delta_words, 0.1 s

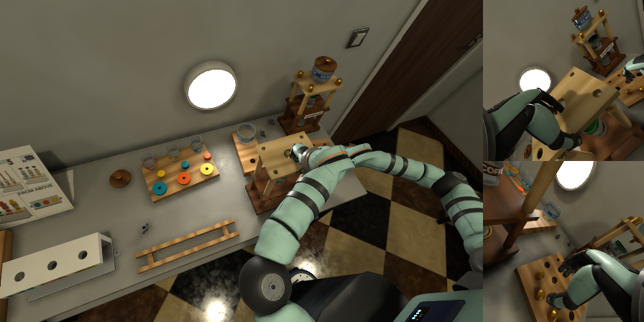R 393 804 470, 1 100 -1, -50 1 87, 39, tips 12 13 104, 20 65 105, 5 66 105. L 213 605 341, 0 100 0, 36 0 -93, 28, tips 12 -10 104, 12 -64 105, 6 -37 53. Base. Camera 965, 6 87 49, 100 -7 0

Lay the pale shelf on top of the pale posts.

R right 0 tipaway 0 open 1t500500500i500500500m500500500 L down 5 near 1 tipaway 0 close 15t501478496i503521495m500500501 B500500500
